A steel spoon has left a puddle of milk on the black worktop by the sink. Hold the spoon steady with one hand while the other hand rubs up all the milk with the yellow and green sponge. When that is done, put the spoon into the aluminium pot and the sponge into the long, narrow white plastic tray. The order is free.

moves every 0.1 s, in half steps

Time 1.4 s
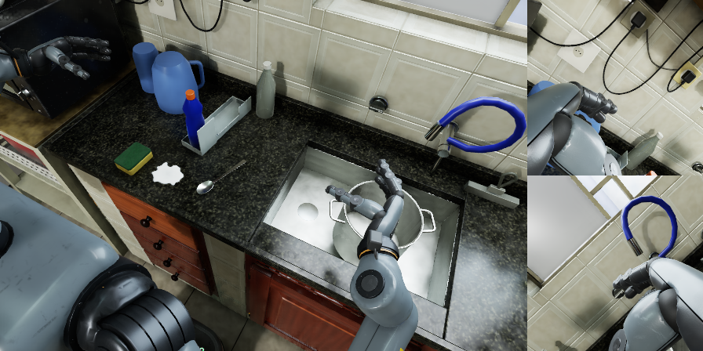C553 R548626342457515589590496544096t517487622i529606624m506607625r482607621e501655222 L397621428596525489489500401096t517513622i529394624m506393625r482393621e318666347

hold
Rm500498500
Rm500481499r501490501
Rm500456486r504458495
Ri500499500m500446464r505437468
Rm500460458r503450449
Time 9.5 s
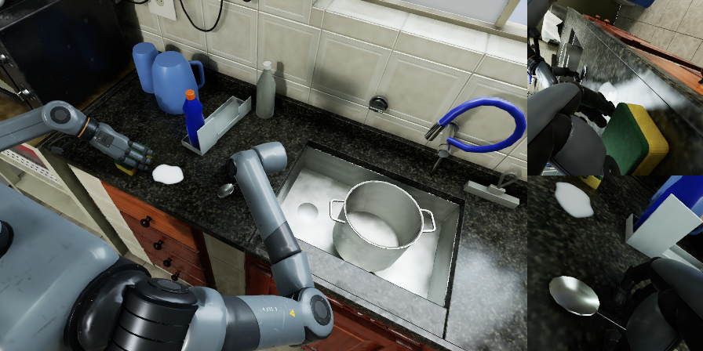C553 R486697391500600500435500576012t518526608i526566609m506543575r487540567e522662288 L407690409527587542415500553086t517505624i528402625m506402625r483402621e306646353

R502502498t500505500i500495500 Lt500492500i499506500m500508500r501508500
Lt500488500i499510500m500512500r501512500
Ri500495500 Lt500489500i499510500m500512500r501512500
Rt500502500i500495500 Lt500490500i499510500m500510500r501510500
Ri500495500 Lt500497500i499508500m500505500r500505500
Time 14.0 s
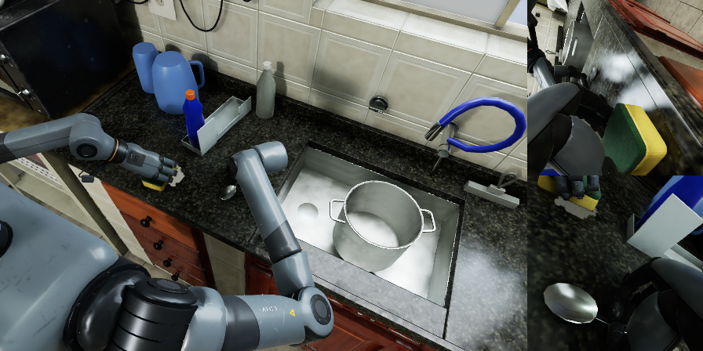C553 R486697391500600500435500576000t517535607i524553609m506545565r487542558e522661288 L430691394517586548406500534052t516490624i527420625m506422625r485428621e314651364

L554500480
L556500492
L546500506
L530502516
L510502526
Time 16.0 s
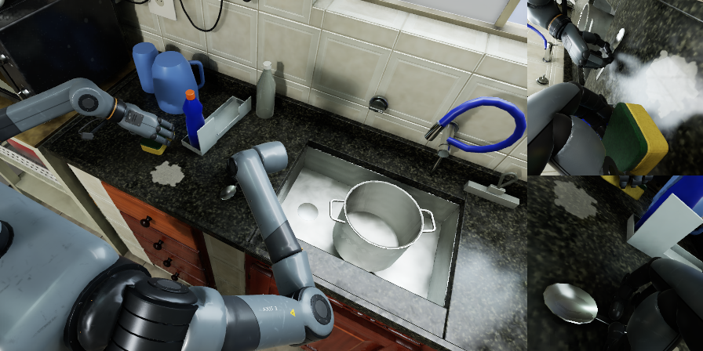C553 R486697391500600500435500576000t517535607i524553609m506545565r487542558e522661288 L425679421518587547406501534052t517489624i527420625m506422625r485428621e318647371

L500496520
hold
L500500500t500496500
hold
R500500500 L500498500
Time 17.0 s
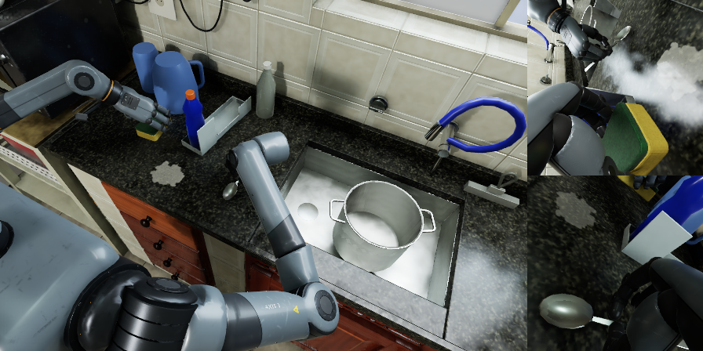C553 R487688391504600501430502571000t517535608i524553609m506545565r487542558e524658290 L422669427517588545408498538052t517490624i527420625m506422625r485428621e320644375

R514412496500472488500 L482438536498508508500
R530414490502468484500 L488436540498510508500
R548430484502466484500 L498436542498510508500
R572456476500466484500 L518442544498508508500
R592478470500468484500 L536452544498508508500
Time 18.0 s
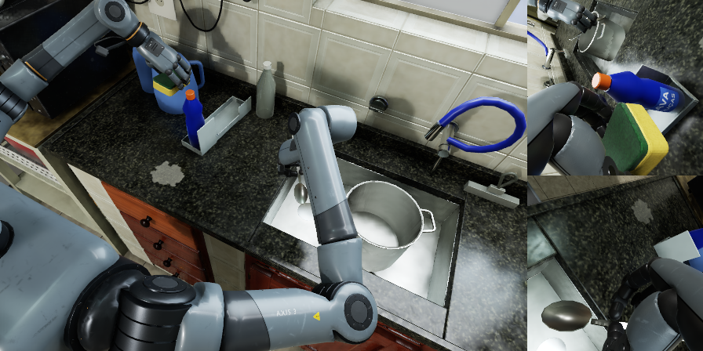C553 R528669378529595514406525521000t518535607i524553609m506545565r487542558e534640285 L439646448513591540415489552052t517490624i527420625m506422625r485428621e349631396

R602496466500468484500 L566480536500506504500
R604494466502468484500 L566486534500506504500
R604494466502468484500 L566494528500504504500
R602496464500468484500 L564508516500504504500
R602496466500470484500 L558524504
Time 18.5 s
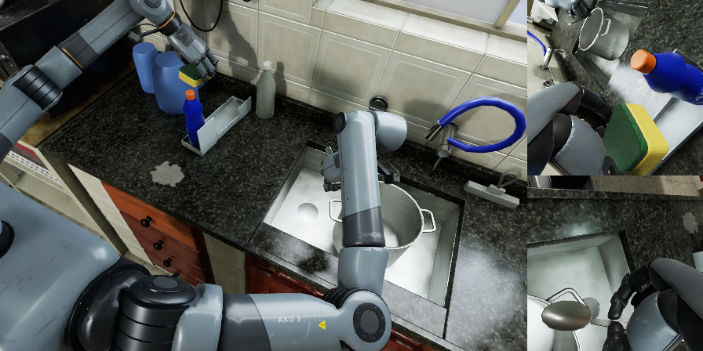C553 R556668369536590525408538494000t518535607i524553609m506545565r487542558e536634281 L457646455511592537419487556052t517490624i527420625m506422625r485428621e371624401

R602494466502470482500 L550540492
R600494466502468482500 L540544484
R596494466500470484500 L534544482
R588496470500472486500 L530540484
R570496478500478488500 L522532486
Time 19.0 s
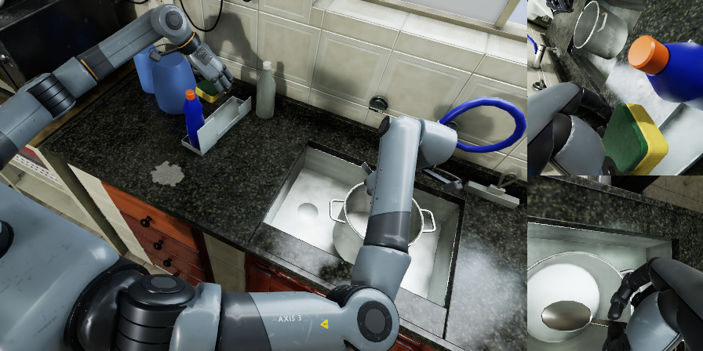C553 R582667361539584537419550470000t518535607i524553609m506545565r487542558e538629280 L467657451511592538418486556052t517490624i527420625m506422625r485428621e378628399

R546498484500486490500 L514520490
R520498492 L506510494
R504498498
hold
L500498500
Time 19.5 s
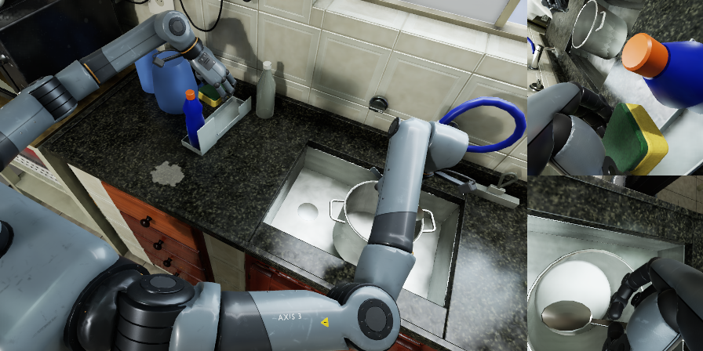C553 R586667360540583538422553467000t518535607i524553609m506545565r487542558e538628281 L468659450511592538418487556052t517490624i527420625m506422625r485428621e378629399

hold
hold
R500512500500502500500 L500506500
R500534502500506500500 L500518500500502500500
R500558504500510500500 L500532500
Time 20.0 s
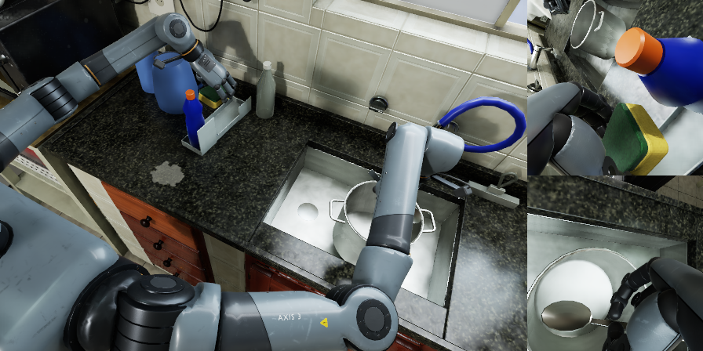C553 R586672360541583537421553470000t518535607i524553609m506545565r487542558e537629281 L468661450511592538419487557052t517490624i527420625m506422625r485428621e378630399

R500578504502514500500 L502542500500502500500
R498590504500516500500 L502546500
R498592504500518498500 L500546500
R498590506500516498500 L500546500500502500500
R500586504496516498500 L500542500
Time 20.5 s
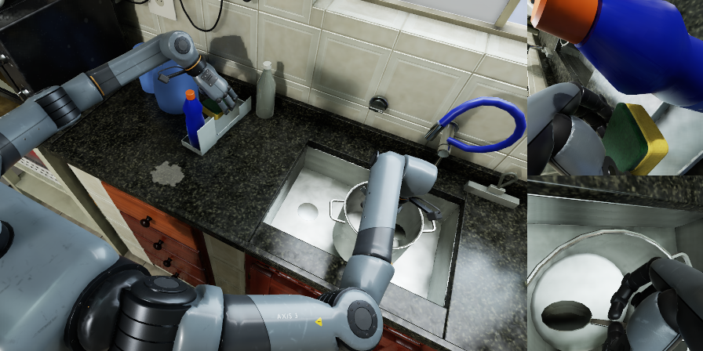C553 R586696361547583530417553482000t518535607i524553609m506545565r487542558e535638281 L469673450512592538420487558052t517490624i527420625m506422625r485428621e378635398

R502580502490516498500 L500536498
R502576502486514496500 L500530500
R500572502484512496500 L500526500
R500568500482512496500 L498522500
R500558500486510496500 L498520500
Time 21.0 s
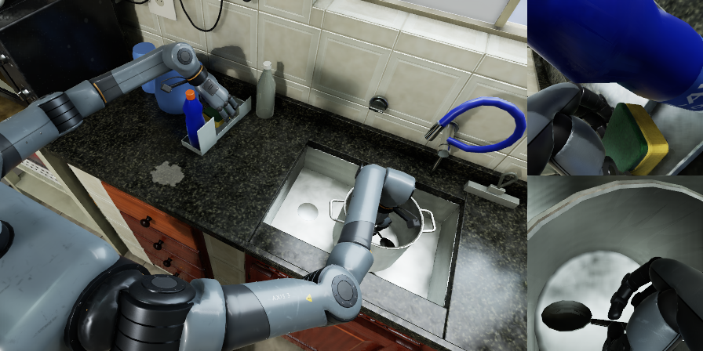C553 R587716361551585512416553484000t518535607i524553609m506545565r487542558e531645293 L469681450512592538420487558052t517490624i527420625m506422625r485428621e379638396

R500550500492504498500 L500518500
R500540498496502498500 L500512498
R500534498 L500504498
R500522498
hold
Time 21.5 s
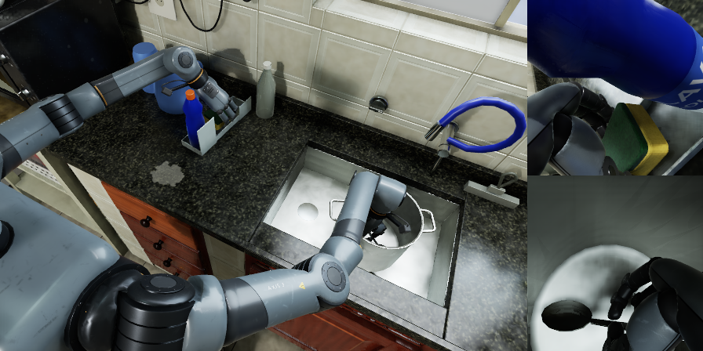C553 R587725360552585509417553484000t518535607i524553609m506545565r487542558e527648299 L469683450512592538420487558052t517490624i527420625m506422625r485428621e379639396

R500500500
hold
hold
Rt501502499i500498499 Lt500497500i500501500m500500499r500498500
Rt500499500i500501500 Lt500502500i500495500m500494500r499490500
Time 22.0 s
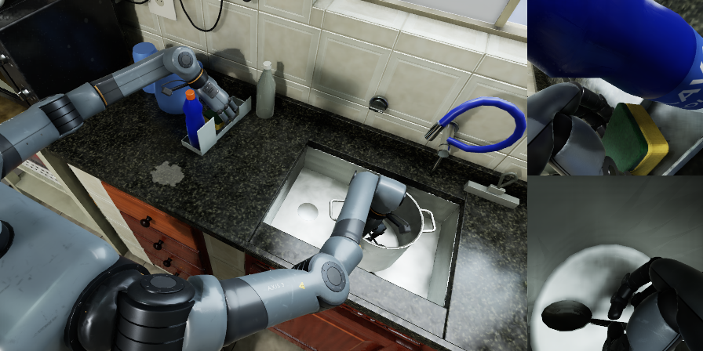C553 R587725361552585509417553484000t518535608i524553609m506545565r487542558e527648299 L469683450512592538420487558053t517490624i527419625m506421625r485426621e379639396

Lt500507500i501490500m500488500r498483500
Rt500498500i500502500 Lt500508500i501490500m500488500r499485500
Rt500495500i501508500m500499503r500499503 Lt500507500r499490500
Rt500494500i501509500m500500506r500499505 Lt500503500
Rt500497500m500500506r500499506
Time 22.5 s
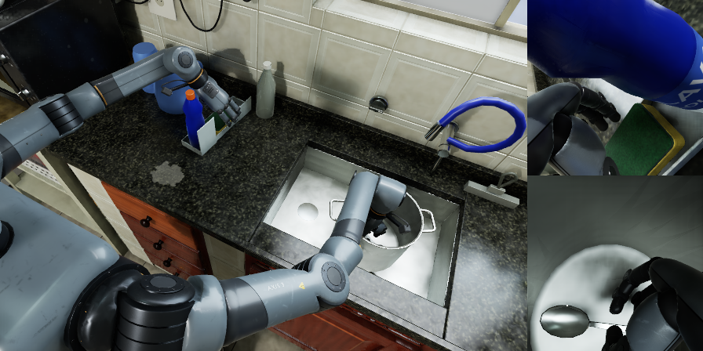C553 R587725361552585509417553484007t518529607i525561609m506544569r487541562e527648299 L469683450512592538420487558074t516499624i528408625m506408625r483408621e379639396

Rm500500506r500499505
Rm500500504
Rm500500503r500500502
Rt499500500
Rr500500501
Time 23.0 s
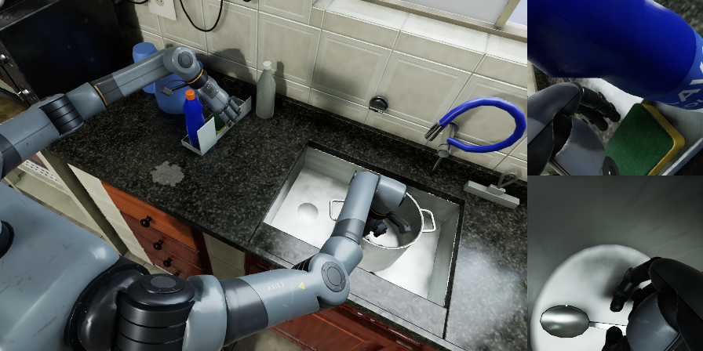C553 R587725361552585509417553484007t517529607i525563609m506544574r487540566e527648299 L469683450512592538420487558074t516499624i528408625m506408625r483408621e379639396

hold
R500488500 L500488500
R500470500 L500470500
R500446500502500498500 L498444502
R496422500504500496500e524474458 L498424502e502476510
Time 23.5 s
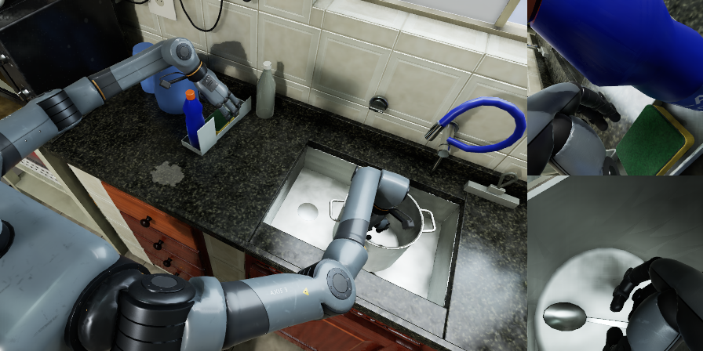C553 R587716361553584510417554485007t517529607i525563609m506544575r487540567e529646296 L469675451512592538420486558074t516499624i528408625m506408625r483408621e378637397

R496406500506500494500 L494410504
R496400500508500490500 L488406504
R496404500512500484500 L476408510502500498500
R496408500518500478500 L460412514502498496500
R492416496520500472500 L442420514502496494500
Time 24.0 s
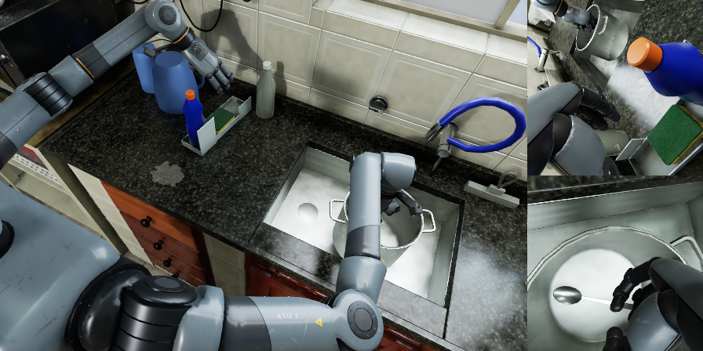C553 R586691361565573519427567492007t517529607i525563609m506544575r487540567e535639280 L462651453514591539419488557074t516499624i528408625m506408625r483408621e375628400

R486420490520500472500 L428430512504496494500
R470428478520498474500 L418446498506496492500
R450434464516498478500 L412462478506494488500
R436442454512500482500 L410478464506494486500
R434448454510500486500 L414490456506494488500
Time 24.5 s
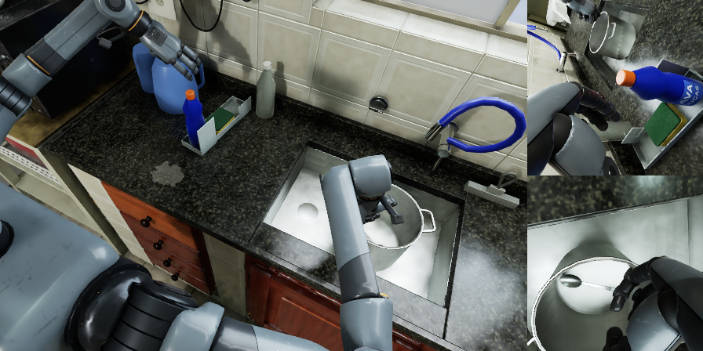C553 R575672353579554529443582503007t517529607i525563609m506544575r487540567e535629258 L440639449520587546415492552074t516499624i528408625m506408625r483408621e352629398

R444462462508500490500 L430498460504494490500
R462476472506500494500 L452500472502496492500e438518470
R482488484 L474500486502498496500e472514484
R494496494500500500500 L492502494e490506494
hold
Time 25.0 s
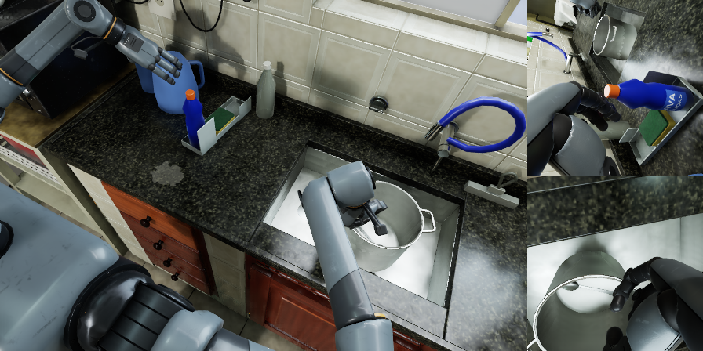C553 R568667347581550531446584506007t517529607i525563609m506544575r487540567e533621248 L431639444523584549413495550074t516499624i528408625m506408625r483408621e337633391

hold
R500500500
R500500500
hold
hold
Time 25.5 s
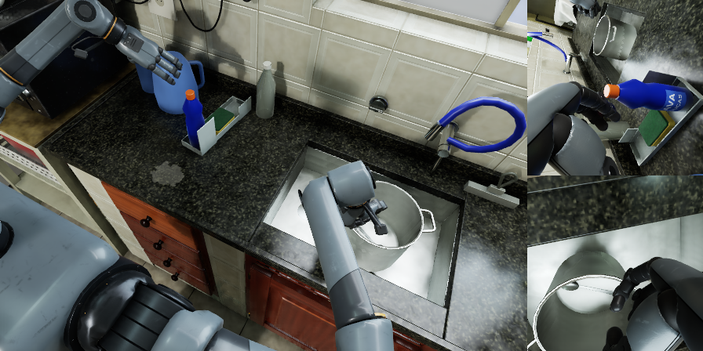C553 R568667348581550531446584506007t517529607i525563609m506544575r487540567e533621248 L431639444523584548414495550074t516499624i528408625m506408625r483408621e337633392

hold
hold
hold
hold
hold
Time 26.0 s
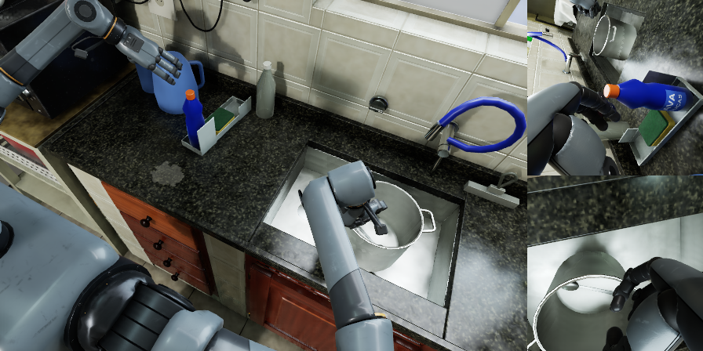C553 R568667348581550530446584506007t517529607i525563609m506544575r487540567e533621248 L431639444523584548414495550074t516499624i528408625m506408625r483408621e338633392

hold
hold
hold
hold
hold
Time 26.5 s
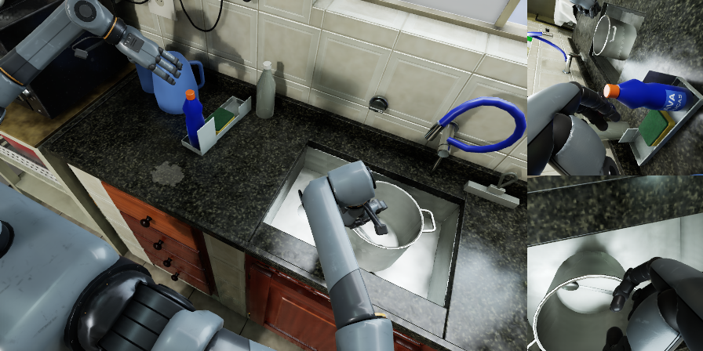C553 R568667348581550530446584506007t517529607i525563609m506544575r487540567e533621248 L431639444523584548414495550074t516499624i528408625m506408625r483408621e338633392

done
